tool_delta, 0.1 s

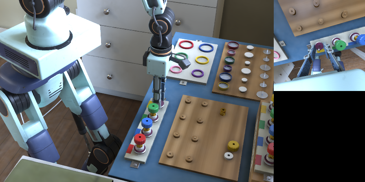R 73 830 1009, 0 100 0, -30 0 -95, 32. Base. Camera 873, 0 62 78, 100 0 0

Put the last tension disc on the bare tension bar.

R500500500500500500510 B500500500
